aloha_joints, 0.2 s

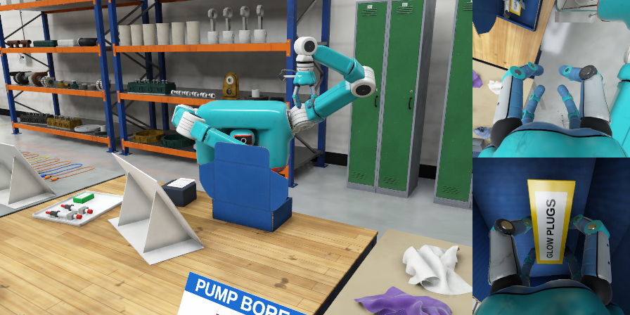R joints 103 2 -98 64 102 -66 145, 444 113 832, 10 3 -99, 43 -90 2, 60, tips 0 -39 123, 36 0 123, 0 35 123, -42 0 123. L joints 124 83 -69 109 -45 115 -70, 303 288 1224, -1 0 -100, -70 -71 0, 36, tips 0 25 123, 25 0 123, 0 -24 123, -24 0 123. Torso joints 388. Base. Camera 1894 339 1454, -95 -19 -26, -19 98 -2
[2.162, 1.448, -1.201, 1.896, -0.781, 2.011, -1.221, 0.29, 0.000, 0.025, 0.123, 0.025, 0.000, 0.123, 0.000, -0.024, 0.123, -0.024, 0.000, 0.123, 1.804, 0.035, -1.709, 1.116, 1.783, -1.145, 2.525, 0.48, 0.000, -0.039, 0.123, 0.036, 0.000, 0.123, 0.000, 0.035, 0.123, -0.042, 0.000, 0.123, 0.388, 0.000, 0.000, 0.000]

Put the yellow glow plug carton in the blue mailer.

[2.162, 1.448, -1.202, 1.896, -0.781, 2.010, -1.221, 0.29, 0.000, 0.025, 0.123, 0.024, 0.000, 0.123, 0.000, -0.024, 0.123, -0.024, 0.000, 0.123, 1.788, 0.026, -1.716, 1.108, 1.771, -1.135, 2.525, 0.36, 0.000, -0.027, 0.120, 0.020, -0.006, 0.119, 0.005, 0.028, 0.121, -0.034, -0.006, 0.122, 0.388, 0.000, 0.000, 0.000]
